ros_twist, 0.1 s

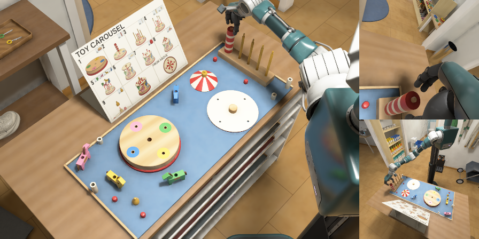R 162 -770 174, -1 0 -100, 20 -98 0, 48, tips 15 15 124, 24 78 125, 6 78 125, -10 40 66, -21 39 59. Base. Camera 392 365 1193, -1 -56 -83, -100 2 1

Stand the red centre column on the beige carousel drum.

twist: {linear: {x: -0.004, y: 0.003, z: -0.067}, angular: {x: 0.00, y: 0.00, z: 0.00}}
gripper: {position: 0.048}
thumb: {thumb_x: 0.000, thumb_y: 0.000, thumb_z: 0.000}
index: {index_x: 0.000, index_y: 0.000, index_z: 0.000}
middle: {middle_x: 0.000, middle_y: 0.000, middle_z: 0.000}
ring: {ring_x: 0.000, ring_y: 0.000, ring_z: 0.000}
little: {little_x: 0.000, little_y: 0.000, little_z: 0.000}
cmd_vel: {linear: {x: 0.000, y: 0.000}, angular: {z: 0.00}}
